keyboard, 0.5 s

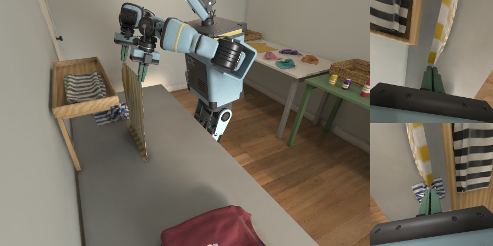R -325 369 1162, -26 96 -12, -85 -28 -44, 2. L -185 365 877, -25 96 -12, 86 28 42, 2. Base. Camera 1611, 0 56 83, 100 0 0

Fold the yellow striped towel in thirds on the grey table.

R> d40 f45 w21 i2 l4 x2 L> d41 f45 w20 i2 l4 x2
